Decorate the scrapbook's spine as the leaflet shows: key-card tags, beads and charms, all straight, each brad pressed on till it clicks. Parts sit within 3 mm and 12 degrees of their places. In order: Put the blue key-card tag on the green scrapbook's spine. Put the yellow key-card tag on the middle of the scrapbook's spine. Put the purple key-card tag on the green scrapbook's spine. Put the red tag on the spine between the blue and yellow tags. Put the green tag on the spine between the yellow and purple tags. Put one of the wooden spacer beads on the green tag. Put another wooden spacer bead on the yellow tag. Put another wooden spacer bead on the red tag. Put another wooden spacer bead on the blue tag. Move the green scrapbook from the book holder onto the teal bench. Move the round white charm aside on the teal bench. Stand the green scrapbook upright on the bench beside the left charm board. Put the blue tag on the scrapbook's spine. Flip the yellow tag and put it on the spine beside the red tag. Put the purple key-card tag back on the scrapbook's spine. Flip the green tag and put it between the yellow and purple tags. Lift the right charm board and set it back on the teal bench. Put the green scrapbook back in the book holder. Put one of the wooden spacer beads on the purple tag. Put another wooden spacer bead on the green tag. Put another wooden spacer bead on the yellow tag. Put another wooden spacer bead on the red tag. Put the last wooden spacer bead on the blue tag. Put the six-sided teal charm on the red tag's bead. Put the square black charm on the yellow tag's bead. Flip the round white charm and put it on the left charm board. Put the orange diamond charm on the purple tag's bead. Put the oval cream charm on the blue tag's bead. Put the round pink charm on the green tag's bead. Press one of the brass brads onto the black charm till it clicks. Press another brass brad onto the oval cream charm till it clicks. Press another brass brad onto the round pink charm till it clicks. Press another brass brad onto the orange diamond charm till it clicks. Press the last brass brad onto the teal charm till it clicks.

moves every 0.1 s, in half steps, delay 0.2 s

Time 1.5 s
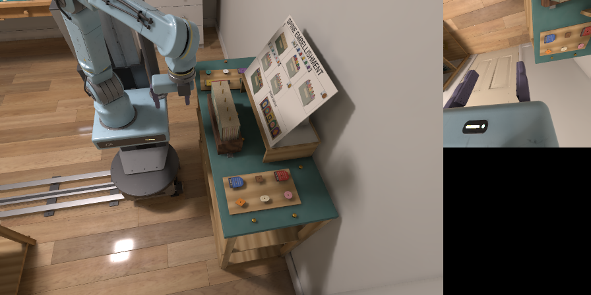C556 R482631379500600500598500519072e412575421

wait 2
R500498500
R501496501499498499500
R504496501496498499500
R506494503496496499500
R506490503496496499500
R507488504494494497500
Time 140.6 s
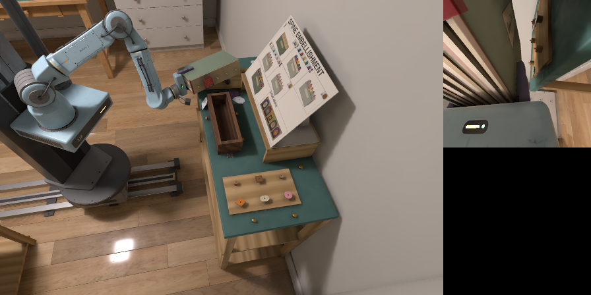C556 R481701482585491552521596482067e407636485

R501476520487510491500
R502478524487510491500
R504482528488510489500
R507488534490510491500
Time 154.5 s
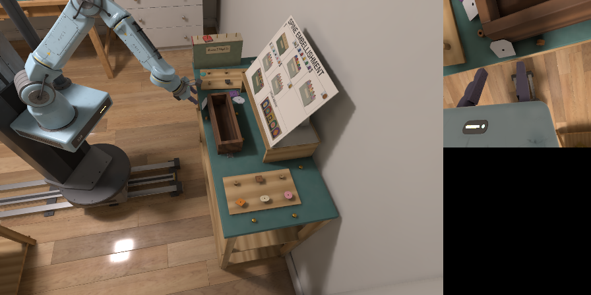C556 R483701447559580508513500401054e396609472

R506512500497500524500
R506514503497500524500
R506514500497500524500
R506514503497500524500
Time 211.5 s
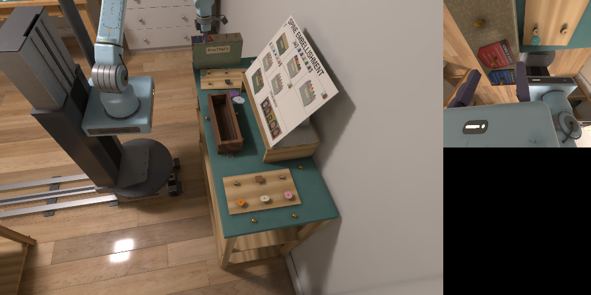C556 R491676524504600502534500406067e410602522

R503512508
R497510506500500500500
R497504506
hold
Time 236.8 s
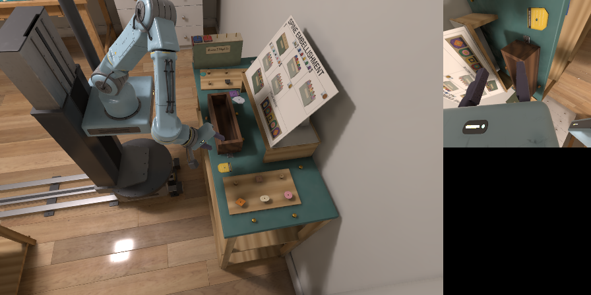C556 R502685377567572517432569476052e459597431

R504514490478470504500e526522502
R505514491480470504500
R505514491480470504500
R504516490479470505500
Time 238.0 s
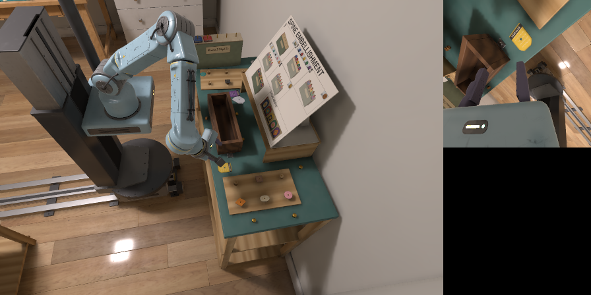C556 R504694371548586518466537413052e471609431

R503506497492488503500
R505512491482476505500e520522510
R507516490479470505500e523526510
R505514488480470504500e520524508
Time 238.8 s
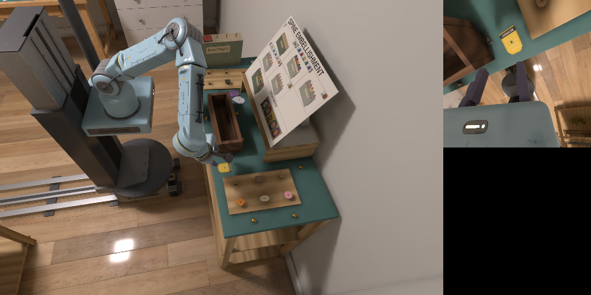C556 R506699368539591512495516401052e477615433

R508526491483474504500
R513534495486480503500
R513534498
R510526501497496500500
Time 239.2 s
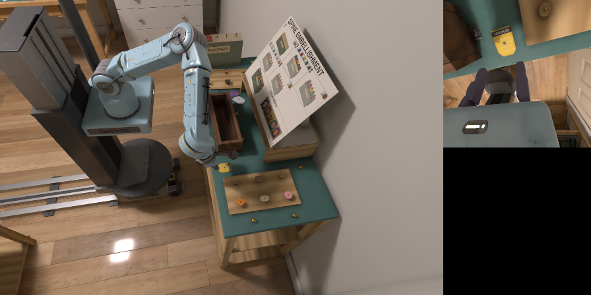C556 R507703365534594507515502401052e480620435

R506516500
R504506501500500500500
hold
hold
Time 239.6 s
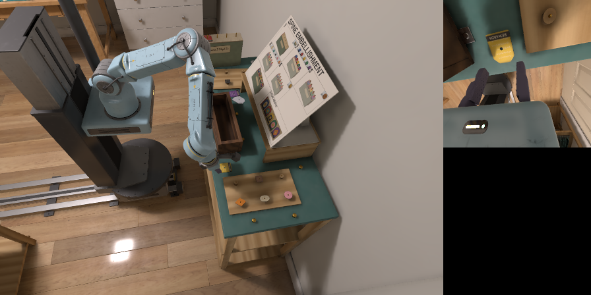C556 R510708366534594506518500402052e483625435

R511506502
R523514505
R530520506
R529522507
R522522506
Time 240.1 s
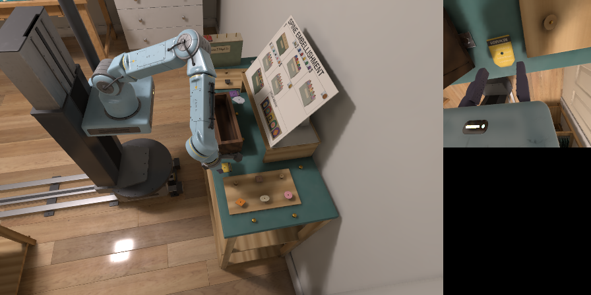C556 R512710366534594506518500402052e484626435

R513522504
R504514504
R500506508
hold
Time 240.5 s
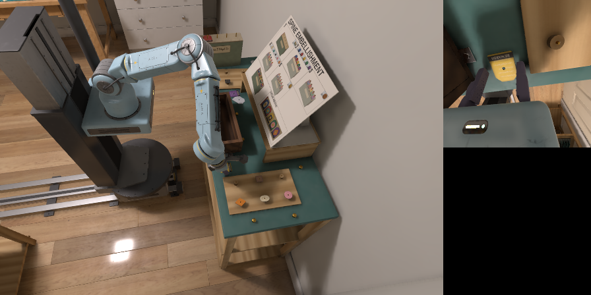C556 R517715367533594506518500402052e486630436

hold
hold
R500500500500500500486
hold
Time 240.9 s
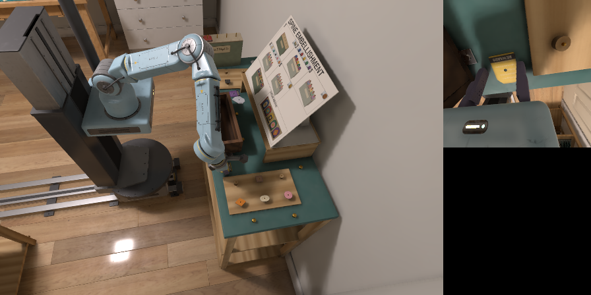C556 R517715368534594506518500402052e486630436

hold
hold
R500500500500502500494
hold
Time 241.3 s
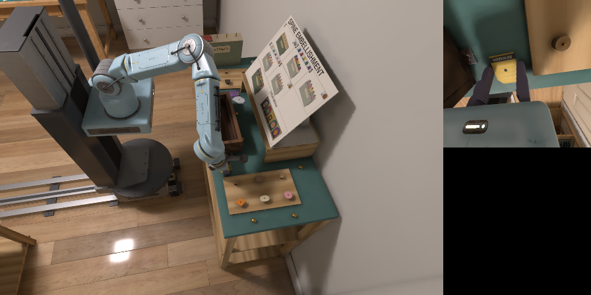C556 R517715368534594506518500402041e486630436

R500500500500500500500
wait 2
R500482500
R500460500e492482509
R499434499500506500500
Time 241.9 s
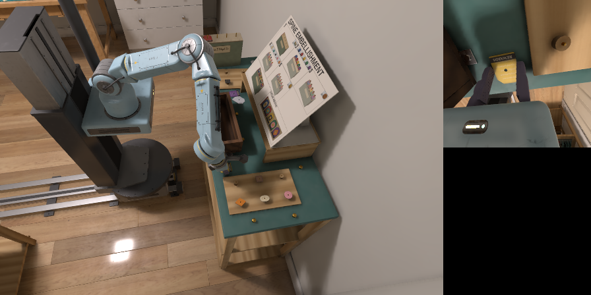C556 R517715368534594506517500402041e486630436

R501418499500510500500
R501404499500514500500
R500398503500516500500
R499394513500518500500e467448533
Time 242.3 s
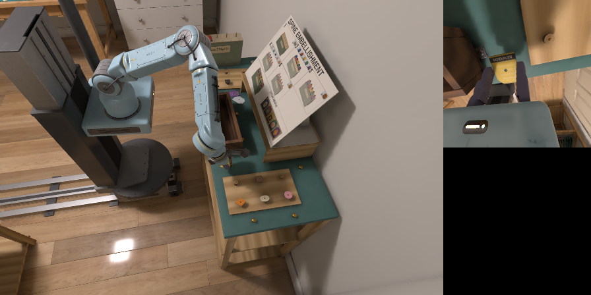C556 R517702368534594505514500401041e482623439

R497400530500518500500e468450547
R494420554500520500500e466452567
R491436575500522500500e464456584
R491454592500524500500e462466598
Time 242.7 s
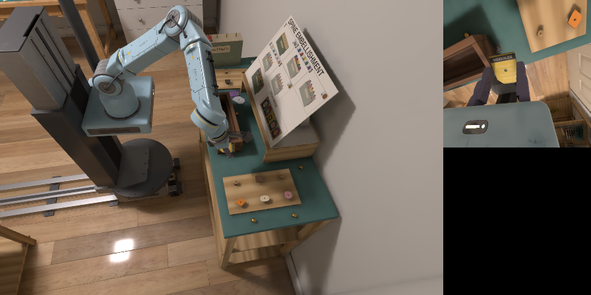C556 R517679371534594500500500400041e475611446

R492470598500524500500e461476602
R489484607500526500500e460484607
R488492605501526501500e460492607
R489498604500526503500
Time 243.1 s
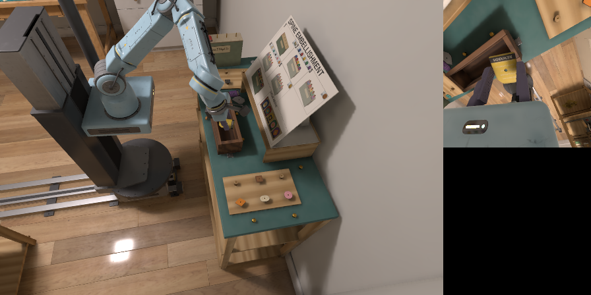C556 R515669390534594494483500402041e467603467

R489500604499526501500
R486500607500528500500
R486500607500530500500e449522600
R489500604500528500500e451530596
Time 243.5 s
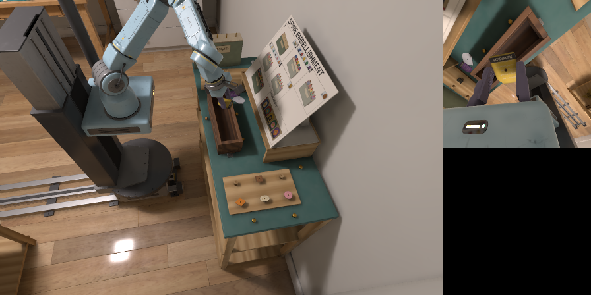C556 R512668413532594487463500407041e457602490

R489500604500528500500e449532589
R486500604500528500500e446534583
R488502605500528500500e444536576
R488500605500530500500e442538569
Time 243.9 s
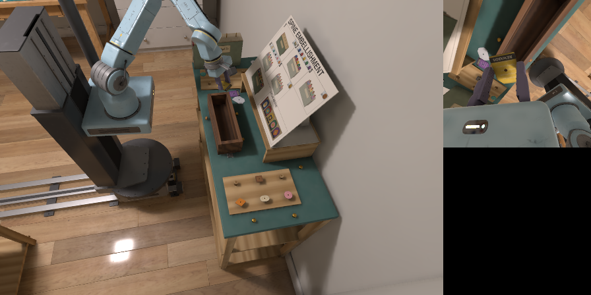C556 R509667437529594481443500418041e445608511

R488500605501528501500e445538561
R488500605501528501500
R488500608500528500500
R486500607500528500500
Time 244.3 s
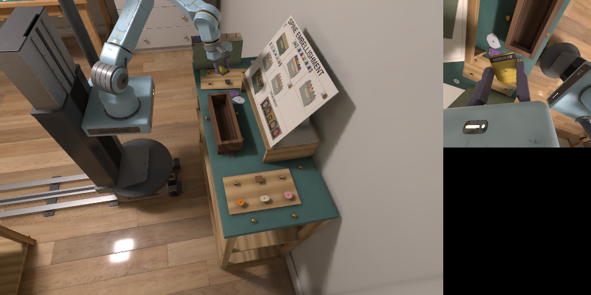C556 R506667460524594475427500431041e433616527

R486502607501526501500
R488502605501526501500
R486500607500524500500e464524524
R488500605500522500500
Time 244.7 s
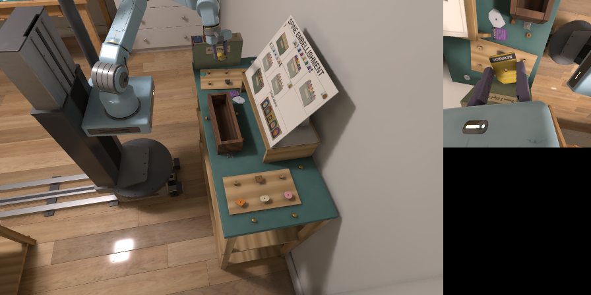C556 R503667483518594471415500448041e421622535

R488500605500522500500
R488500605500522500500
R488500608500520500500
R488502605501518501500
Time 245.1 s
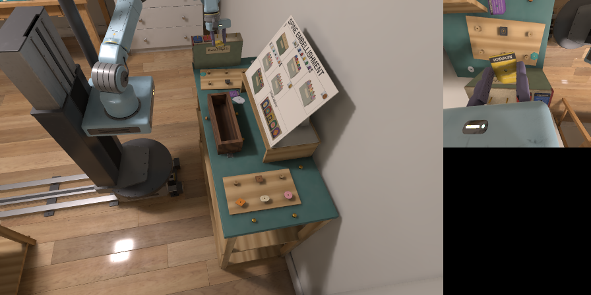C556 R501667507513594468407500463041e414626540

R489504598501516501500
R490504588500512500500e504510504
R492506571500510500500e506512505
R495510544
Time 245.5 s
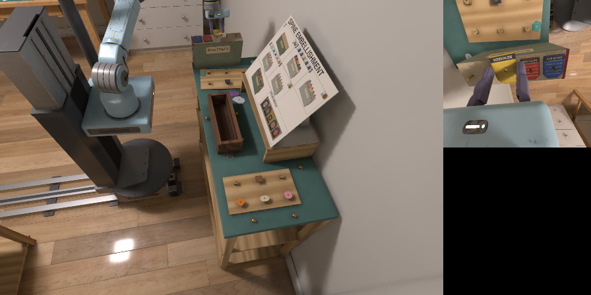C556 R498668530508594467403500476041e413627540

R498512520
R499510507
hold
hold
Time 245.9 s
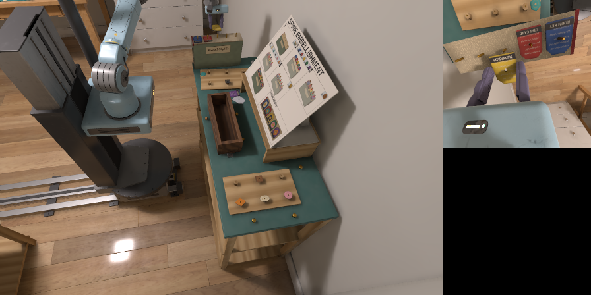C556 R497670540506594466402500481041e414629541

R505500480
R508500461
R508504461
R505510474
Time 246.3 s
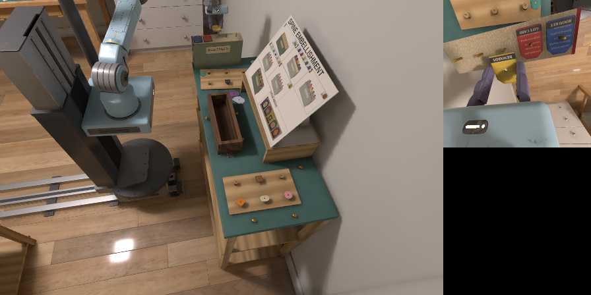C556 R497670539506594466402500480041e414629541

R504512487
R501512496
R500514500
R500518500
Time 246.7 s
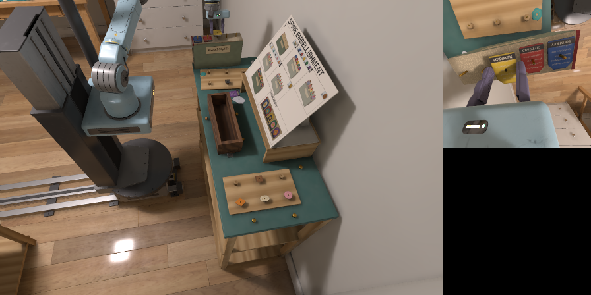C556 R498672533506594466402500480041e414630542

R500520500
R500518500
R500510500
hold
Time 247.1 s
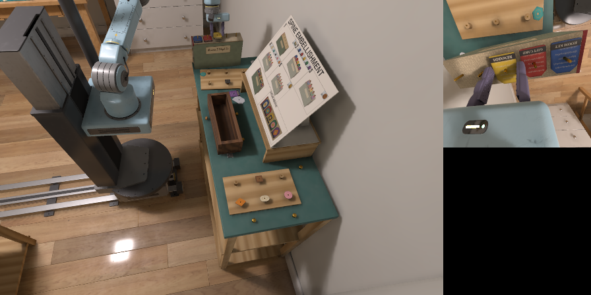C556 R498676533506594466402500481041e414632543

hold
R500500500500500500510
R500500500500500500507
hold
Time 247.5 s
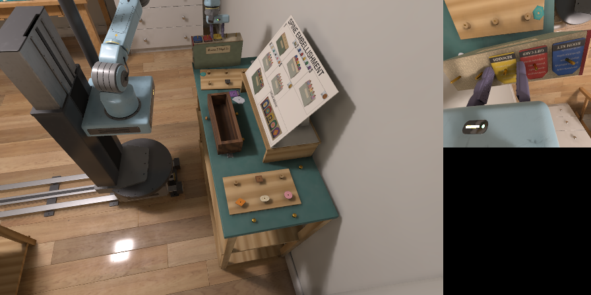C556 R498677533506594466402500480041e414633543

hold
R500498500
R497484500
R496466496501496499500
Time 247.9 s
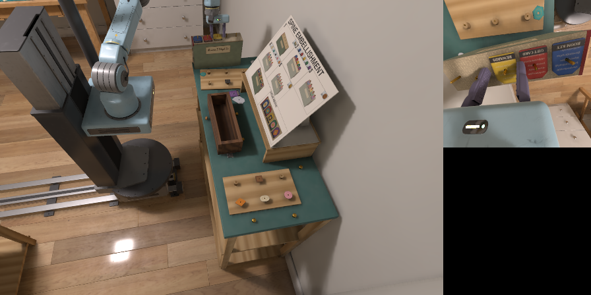C556 R498677533506594466402500480048e414633543

R502460474498486496500
R512462451497476494500
R518476438495470493500e490502502
R522490434495466493500e492512506
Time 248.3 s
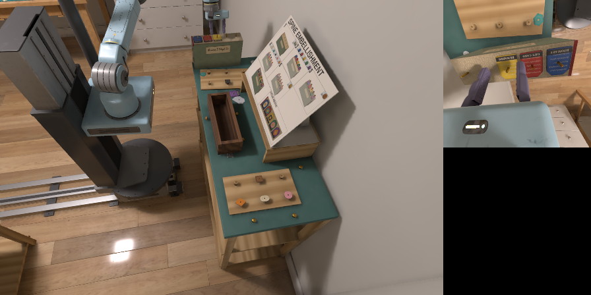C556 R498670529511594466404501473048e412630542

R521498438495464493500
R520498440494464492500
R517500445494466492500
R519502450495466493460
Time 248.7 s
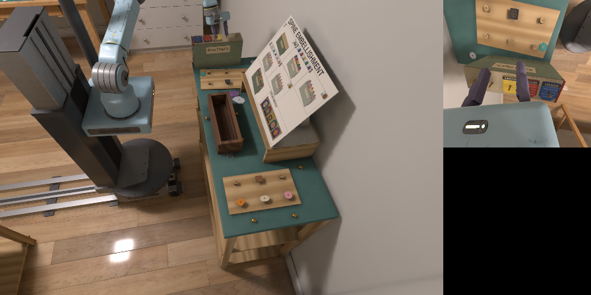C556 R503668515524592468414505450048e410630542

R519504450495464493460
R519508452494464492460
R518514454494464492464
R516518455495464493500
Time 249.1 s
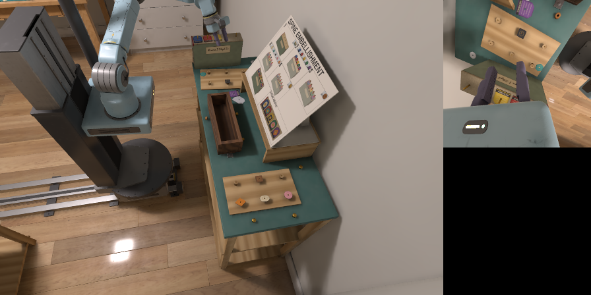C556 R507668504537589473431507428029e410630542

R516522455495464493500
R517526458494464492500e517488491
R514530464494464492500e519490491
R513536465494464492500e525486488
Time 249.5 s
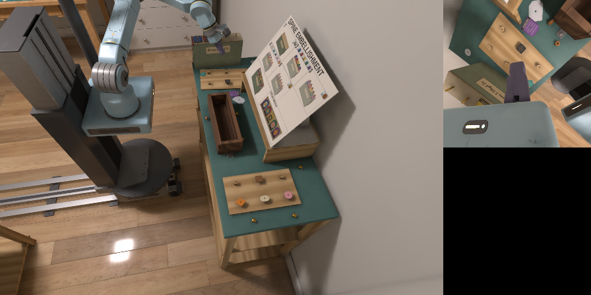C556 R511673494548585481452508412000e412626540

R511540467495464493500e531488487
R510544471494464492500
R512548473494464492500
R512554475495464493500
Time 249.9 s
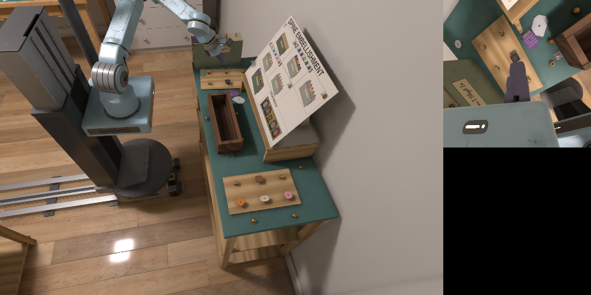C556 R514681487557582492478506403000e418624538

R510560474495464493500e563524490
R509566473494464492500e570538491
R509562473495470493500e569536487
R509556476497476494500e564534483
